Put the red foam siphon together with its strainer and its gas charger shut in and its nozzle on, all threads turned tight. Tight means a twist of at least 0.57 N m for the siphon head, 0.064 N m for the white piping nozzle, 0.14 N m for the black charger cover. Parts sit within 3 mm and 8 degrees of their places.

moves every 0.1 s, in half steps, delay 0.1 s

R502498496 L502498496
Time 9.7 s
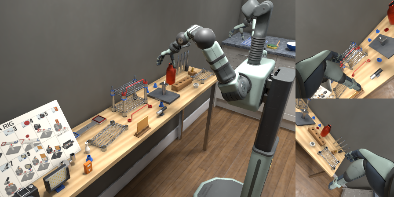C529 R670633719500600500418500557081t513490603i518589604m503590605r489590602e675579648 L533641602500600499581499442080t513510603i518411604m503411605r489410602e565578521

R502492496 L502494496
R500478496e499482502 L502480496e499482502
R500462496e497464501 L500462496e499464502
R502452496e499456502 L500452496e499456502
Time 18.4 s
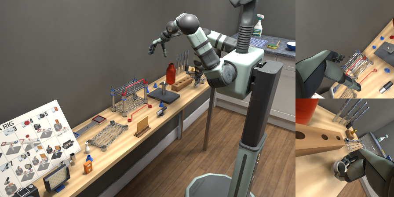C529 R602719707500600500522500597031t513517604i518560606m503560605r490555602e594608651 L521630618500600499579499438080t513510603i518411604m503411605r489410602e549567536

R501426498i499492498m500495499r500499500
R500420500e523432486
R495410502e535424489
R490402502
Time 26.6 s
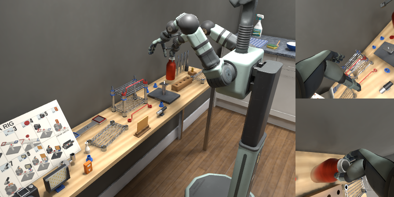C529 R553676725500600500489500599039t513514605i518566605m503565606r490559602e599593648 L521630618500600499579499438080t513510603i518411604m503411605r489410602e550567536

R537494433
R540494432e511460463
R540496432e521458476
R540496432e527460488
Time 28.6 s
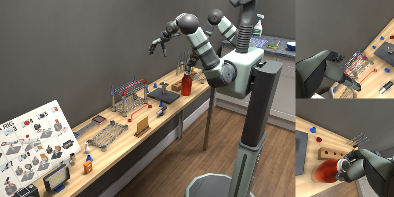C529 R578690679500600500489500599039t513513605i518566605m503565606r490559602e605579637 L520630618500600499579499438080t513510603i518411604m503411605r489410602e549567536

hold
hold
Rt500515497i500491499m500494499
Rt500505500i500497500m500498500
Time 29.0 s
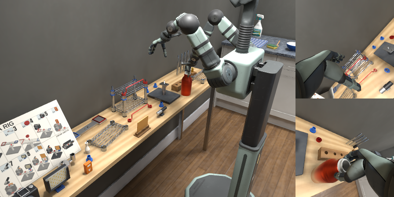C529 R578690679500600500489500599039t513514605i518566605m503565606r490559602e605579638 L521630618500600499579499438080t513510603i518411604m503411605r489410602e549567536

R503498497t500499500i500501500m500501500
R503496497r500501500
Rt500499500i500501500r500502500
R503490499m500501500
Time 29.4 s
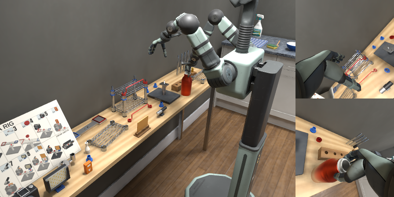C529 R578690679500600500489500599043t513512605i518568605m503567606r490559602e605578638 L521630618500600499579499438080t513510603i518411604m503411605r489410602e549567536

R503466499500498500500t500497500i500502500m500503500r500504500
R500440500500496500500t500494500i500506500m500507500r500508500
R488424502500496500500i500507500r500511500
R469424506500496500500i500504500m500503500r500510500
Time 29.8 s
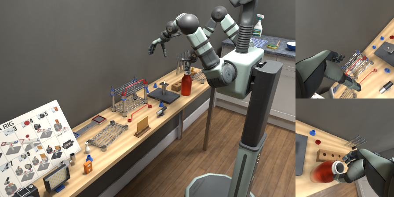C529 R577681679500600500487500599051t513508605i518572605m503572606r490565603e610574636 L520630618500600499579499438080t513510603i518411604m503411605r489410602e549566536

R439446515500496500500i500499500
R414472522500494500500
R401494528500494500500
R397502528500496500500t500497500i500502500m500502500r500503500
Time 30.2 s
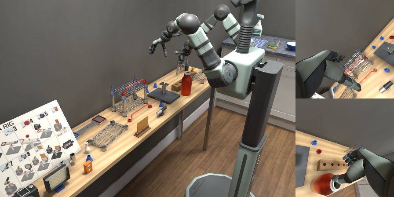C529 R560672684500600500483500599055t513506605i518573605m503573606r490573603e609574634 L521630618500600499579499438080t513510603i518411604m503411605r489410602e549567537

R400504525500496500500t500494500i500506500m500506500r500506500
R406502523502494501500t500493500i500508500m500507500r500507500
R417500521501494503500e458564517
R434500518e465560520
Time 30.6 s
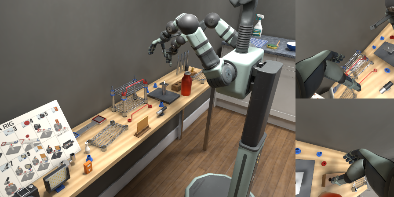C529 R539673690501600500479500598069t512499605i518580606m503580606r490580603e599586637 L520630618500600499579499438080t513510603i518411604m503411605r489410602e549567536

R463500510
hold
hold
hold
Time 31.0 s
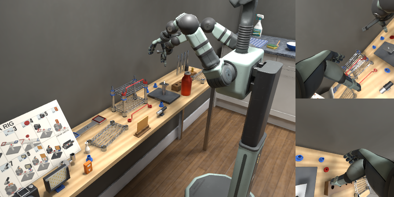C529 R534673691500600500479500598070t512498605i518581605m503580606r490581603e596590638 L520630618500600499579499438080t513510603i518411604m503411605r489410602e550567536

R503498499
hold
B501502502
B504507509
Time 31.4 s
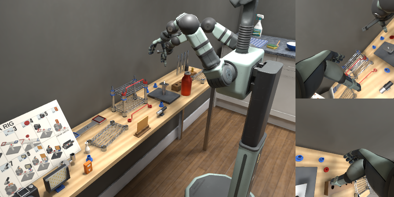C529 R534673691500600500479500598070t512498605i518581605m503580606r490581603e596591638 L520630618500600499579499438080t513510603i518411604m503411605r489410602e549567536

B508516519
B511525530
B514533539
B518540548
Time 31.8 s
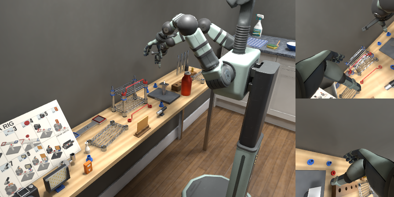C529 R515673678500600500471500596070t512498605i518581605m503580606r490581603e581591629 L508630604500600499583499445080t513510603i518411604m503411605r489410602e542567524

B521547555
B522552562
B523557568
B525561573
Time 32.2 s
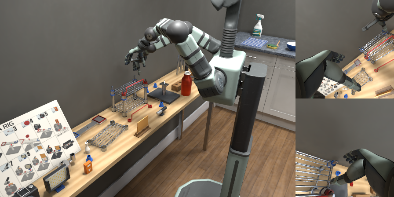C529 R475673642500600500454500589070t512498605i518581605m503580606r490581603e549590606 L481630568501600499592499461080t513510603i518411604m503411605r489410602e531567495

B526564575
B526565577
B526566578
B526565577
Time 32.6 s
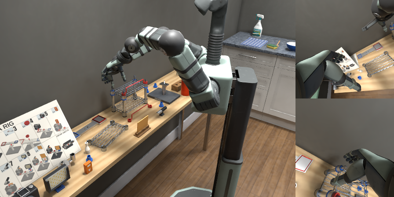C529 R436673586500600500435500576070t512498605i518581605m503580606r490581603e517590568 L459630515501600499599499483080t513510603i518411604m503411605r489410602e524567456

B525563574
B524559570
B522555565
B521549559
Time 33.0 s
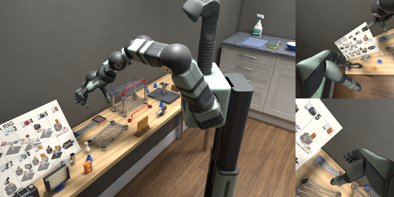C529 R413673528500600500421500561070t512498605i518581605m503580606r490581603e496590528 L450630463501600500600499504080t513510603i518411604m503411605r489410602e526567420

B519543552
B516536544
B512529535
B509521525
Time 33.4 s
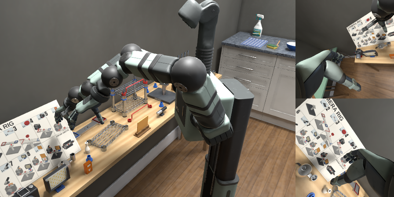C529 R405673489500600500413500549070t512498605i518581605m503580606r490581603e486590501 L450630430501600500598499517080t513510603i518411604m503411605r489410602e531567398

B506512514
hold
hold
hold
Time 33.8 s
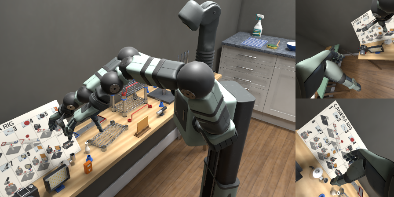C529 R404673482500600500412500547070t512498605i518581605m503580606r490581603e485590495 L451630424501600500598499520080t513510603i518411604m503411605r489410602e532567394

hold
hold
hold
hold
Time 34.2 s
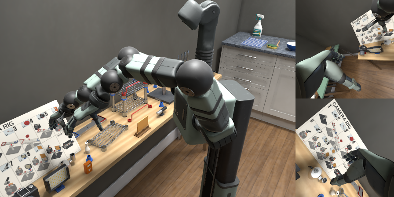C529 R404673482500600500412500547070t512498605i518581605m503580606r490581603e485591495 L451630425501600500598499520080t513510603i518411604m503411605r489410602e532567394

hold
hold
hold
R502528501
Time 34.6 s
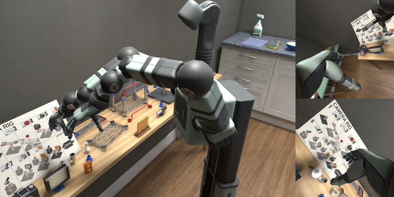C529 R404673482500600500412500547070t512498605i518581605m503580606r490581603e485591495 L451630425501600500598499520080t513510603i518411604m503411605r489410602e532567394

R501558498
R499578497
R496584498
R498590499
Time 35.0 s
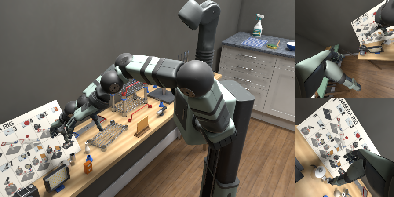C529 R403688481500600500412500547070t512498605i518581605m503580606r490581603e480600493 L451630424501600500598499520080t513510603i518411604m503411605r489410602e532567394

R500586500500498500500
R501574498
R501558498
R502532501
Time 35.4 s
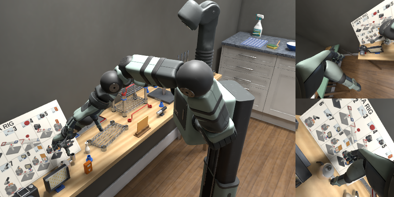C529 R403703481501600500411500546070t512498605i518581605m503580606r490581603e477610492 L451630425501600500598499520080t513510603i518411604m503411605r489410602e532567394

hold
hold
R504498502
R502502501
R501524498500504500500
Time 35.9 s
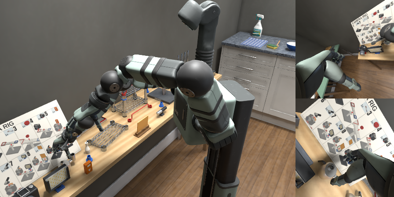C529 R403706481500600500411500546070t512498605i518581605m503580606r490581603e477613492 L451630424501600500598499520080t513510603i518411604m503411605r489410602e532567394

R502546496500506500500
R503558497500506500500
R502556501499506502500
R503554503499506502500
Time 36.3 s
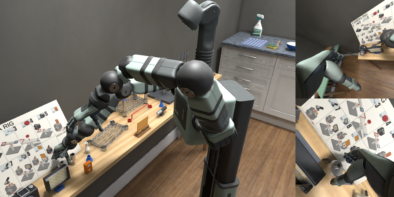C529 R403716480500600500413500550070t512498605i518581605m503580606r490581603e476622490 L451630424501600500598499520080t513510603i518411604m503411605r489410602e532567394

R503548503500506500500
R504528502
R504508502
hold
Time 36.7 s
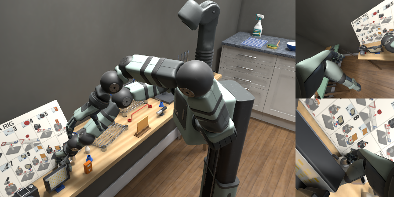C529 R403724480500600501415500553070t512498605i518581605m503580606r490581603e477633489 L451630424501600500598499520080t513510603i518411604m503411605r489410602e532567394

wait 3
R501498503
R500498504
hold
hold
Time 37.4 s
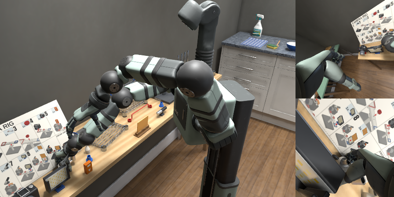C529 R402724480500600501415500553070t512498605i518581605m503580606r490581603e476634489 L451630424501600500598499520080t513510603i518411604m503411605r489410602e532567394

hold
R504500502t500502500i500497500m500497500r500498500
R506504501t500504500i500496500m500496500r500496500
Ri500496500
Rt500503500i500496500m500496500r500496500
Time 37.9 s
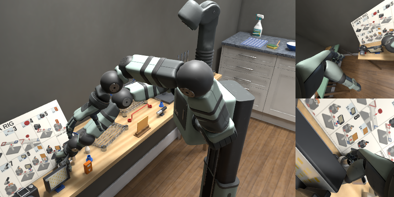C529 R403725480500600501415500553063t513501605i518577605m503577606r490577603e477634489 L451630424501600500598499520080t513510603i518411604m503411605r489410602e532567394

Rt500503500i500496500m500495500r500496500
Rt500503500i500496500r500496500
Rt500503500i500496500m500495500r500496500
Rt500503500i500495500m500500499r500496500
Rt500503500i500495500r500496500
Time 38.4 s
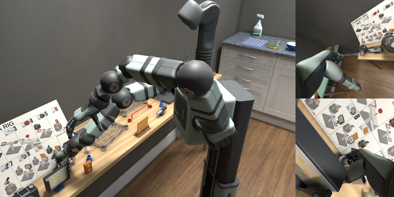C529 R403725480500600501415500553056t513504605i518573605m503572606r490573603e477634489 L451630424501600500598499520080t513510603i518411604m503411605r489410602e532567394

Rt500506500i500497500m500497499r500495500
Rt501523497i499488499m500492499
Rt503538491i499479497m501487498
Rt503541489i499476496m501487498
